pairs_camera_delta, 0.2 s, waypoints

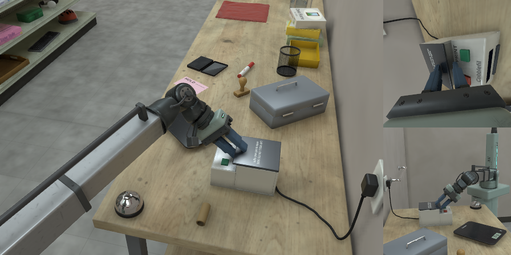R 129 61 986, 73 63 27, -64 48 59, 29. Camera 760, 0 -78 -62

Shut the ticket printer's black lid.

position x=+0 y=+1 z=+1 rotation rx=+0.0 ry=-0.3 rz=+0.4 grip=-8
